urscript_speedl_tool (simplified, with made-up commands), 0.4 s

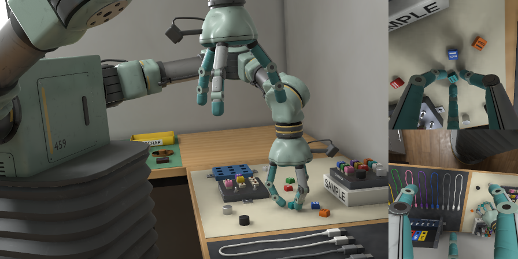R 58 88 726, 0 100 0, 37 0 93, 142, tips 0 -82 147, 71 41 147, -71 41 147. L 194 356 951, 0 100 0, 27 0 -96, 29, tips 0 23 147, 19 -11 147, -19 -11 147. Base. Camera 374, -2 18 98, 100 9 0

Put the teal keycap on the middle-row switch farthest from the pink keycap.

right: speedl(in_tool([0.000, 0.000, 0.000, 0.00, 0.00, 0.00]), a=5)
right: rq_move(0)
right: set_thumb([0.000, 0.000, 0.000])
right: set_index([0.000, 0.000, 0.000])
right: set_middle([0.000, 0.000, 0.000])
left: speedl(in_tool([0.000, 0.000, 0.000, 0.00, 0.00, 0.00]), a=5)
left: rq_move(221)
left: set_thumb([0.000, -0.011, 0.000])
left: set_index([-0.014, 0.008, -0.001])
left: set_middle([0.011, 0.007, 0.001])
set_base([0.000, 0.000, 0.000])
